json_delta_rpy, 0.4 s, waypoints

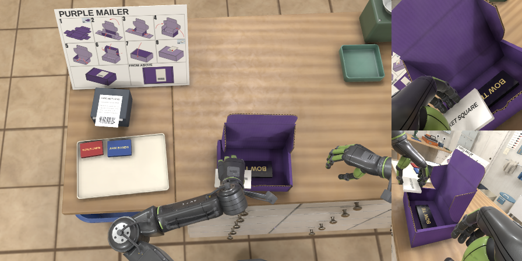R 423 -174 1073, -2 35 -94, 72 65 23, 32, tips 15 24 124, 21 70 125, 4 70 125, -13 71 122, -27 73 110. L 434 120 1023, 3 -1 -100, -99 16 -3, 52, tips 15 -13 124, 21 -80 125, 5 -80 126, -12 -77 122, -28 -77 109. Base. Camera 97 266 2286, 37 -3 -93, -7 -100 0

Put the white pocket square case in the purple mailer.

{"right": {"position": {"x": -0.3, "y": -0.9, "z": 0.0}, "rotation": {"roll": 0.1, "pitch": 0.0, "yaw": 0.0}, "thumb": {"thumb_x": 0.4, "thumb_y": 0.2, "thumb_z": -0.4}, "index": {"index_x": 0.0, "index_y": -0.1, "index_z": 0.0}, "middle": {"middle_x": 0.2, "middle_y": 0.6, "middle_z": -0.2}, "ring": {"ring_x": 0.0, "ring_y": 0.2, "ring_z": 0.1}, "little": {"little_x": 0.0, "little_y": -0.2, "little_z": 0.0}}, "left": {"position": {"x": 36.4, "y": -78.5, "z": -14.8}, "rotation": {"roll": 0.2, "pitch": 0.3, "yaw": 3.9}, "grip": 0.39, "thumb": {"thumb_x": 1.5, "thumb_y": -20.6, "thumb_z": -3.1}, "index": {"index_x": -0.4, "index_y": 11.0, "index_z": -1.2}, "middle": {"middle_x": -0.7, "middle_y": 6.9, "middle_z": -1.6}, "ring": {"ring_x": 0.1, "ring_y": 1.4, "ring_z": -0.1}, "little": {"little_x": 0.0, "little_y": 0.2, "little_z": 0.0}}}
